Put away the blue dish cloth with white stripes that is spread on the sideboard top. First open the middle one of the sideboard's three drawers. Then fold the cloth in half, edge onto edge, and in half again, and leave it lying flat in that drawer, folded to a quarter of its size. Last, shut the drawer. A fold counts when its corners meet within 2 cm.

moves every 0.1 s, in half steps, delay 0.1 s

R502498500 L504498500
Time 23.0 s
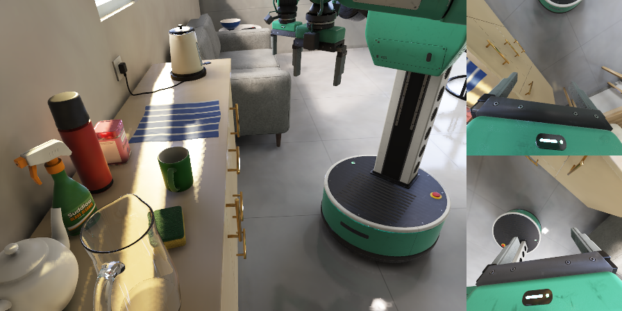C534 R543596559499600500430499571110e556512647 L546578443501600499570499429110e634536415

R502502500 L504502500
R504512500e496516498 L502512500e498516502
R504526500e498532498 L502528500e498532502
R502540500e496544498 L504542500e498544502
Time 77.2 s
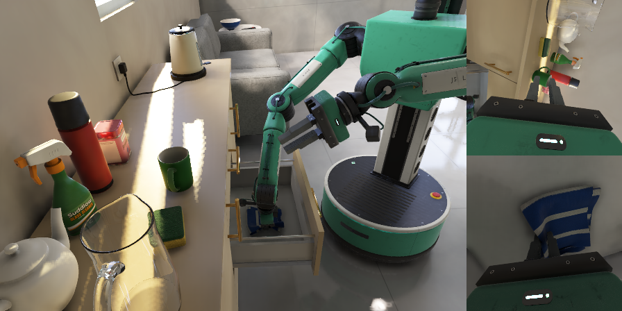C534 R513741468500598521501479598025e537639533 L517592387412546484455411492020e659559402

R500496498500500500500
R500488482
R501474470500500500495
R503446488498500500500
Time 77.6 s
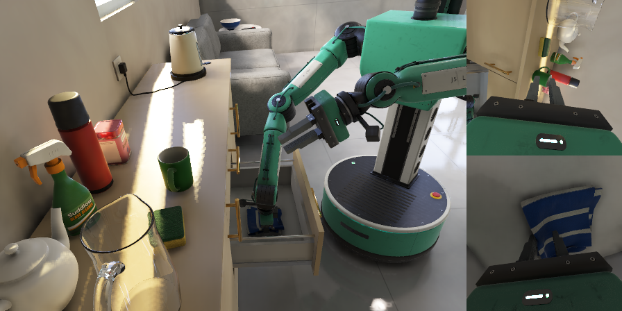C534 R513740466500598521501479598035e538639532 L517592387412546484455411492020e659559402

R502420518494500501487e440454558
R500412544486500501500e424446601
R502416557480500498490e430450614
R502422560480500498500
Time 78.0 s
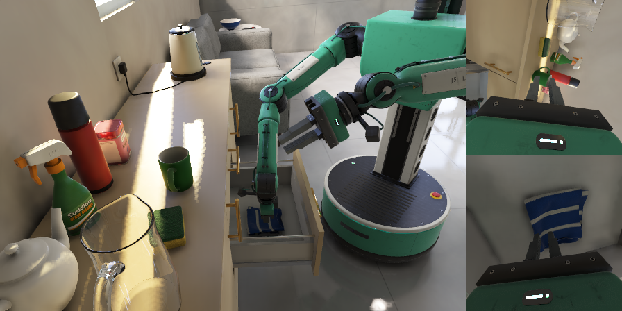C534 R513726468499599516501484599017e528630542 L517592387412546484455411492020e659559402

R502426557480500498495
R504446545486500499500
R501462528490500499500
R503482514
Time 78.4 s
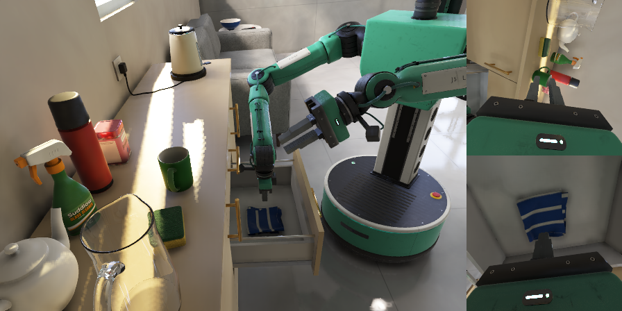C534 R513712479500600502501498600000e518622564 L517592387412546484455411492020e659559402

R501492506
hold
hold
hold
R507516507500500498500
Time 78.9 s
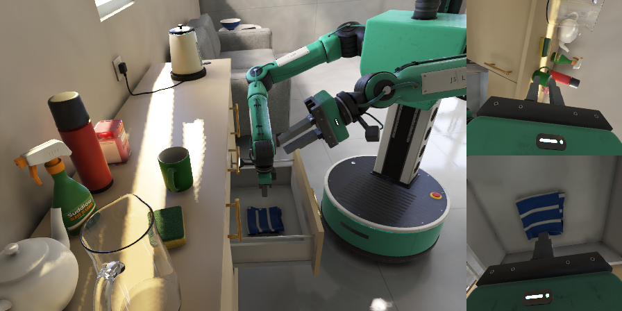C534 R513710481500600500501500600000e518621568 L517592387412546484455411492020e659559402

R512536517501500494500
R520554526499500492500
R523564532499500490500e511530511
R527572535499500488500e513532509
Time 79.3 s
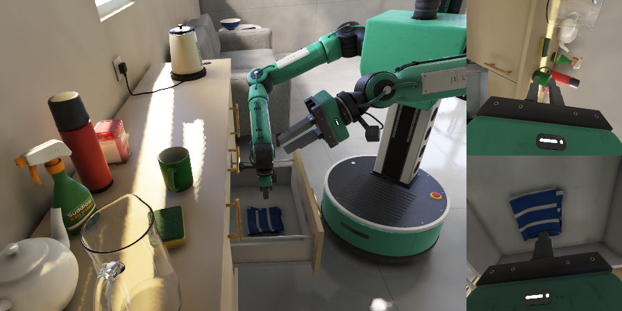C534 R515717484504600500501500600000e519625569 L517592387412546484455411492020e659559402

R525572535499500488500e513532507
R525566531501500490500e516536504
R522558522501500494500e516534500
R521544512
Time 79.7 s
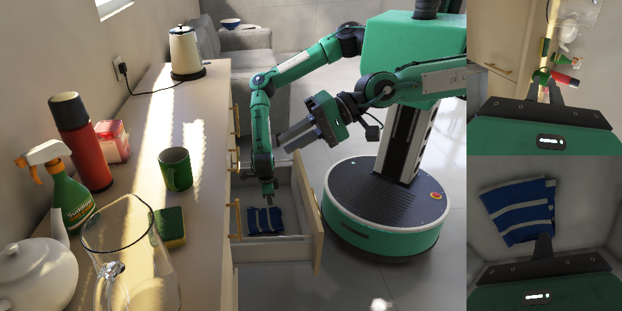C534 R520732491512599500501500600000e521631572 L517592387412546484455411492020e659559402

R517532508
R514520503
R512514503
R510510503
